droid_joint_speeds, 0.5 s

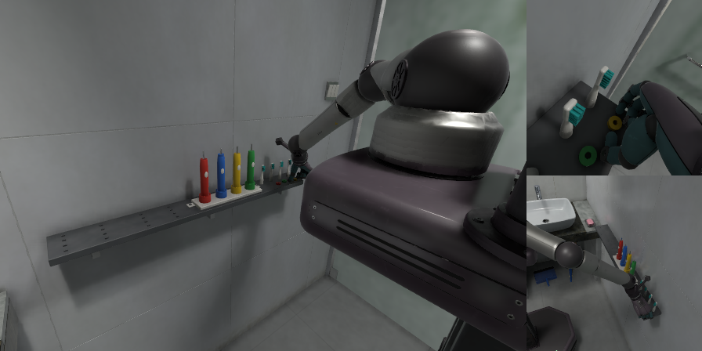R joints 54 90 39 59 65 -39 -57, 606 -427 -4, 26 3 -97, 12 -99 0, 17, tips 17 24 106, 17 69 108, 6 43 74, -10 40 66, -21 39 59. Torso joints 927. Base. Camera -24 394 415, 66 -66 -37, -69 -72 6

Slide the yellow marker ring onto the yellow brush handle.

[0.00, 0.00, 0.00, 0.00, 0.00, 0.00, 0.00, 0.92, 0.003, 0.009, -0.001, 0.001, -0.020, 0.000, 0.000, 0.000, 0.000, 0.000, 0.000, 0.000, 0.000, 0.000, 0.000, 0.000, 0.000, 0.000, 0.000]
